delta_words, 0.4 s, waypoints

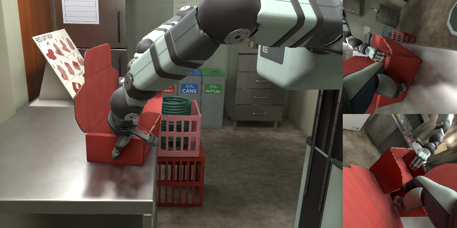R -122 373 992, -14 99 -8, -5 -9 -100, 0, tips 13 35 103, 18 45 106, 3 43 105, -10 41 101. L -132 365 776, -40 91 6, -15 0 -99, 4, tips 12 -34 102, 17 -50 104, 3 -51 104, -11 -51 102. Base. Camera 1244, 1 31 95, 100 -2 0

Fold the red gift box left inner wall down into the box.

R left 34 down 1 near 2 ccw 10t504530483i498480490m501492496r500497499 L right 1 up 1 near 1 ccw 9 close 4t504476488i499516494m501510497r501505498 B500500500
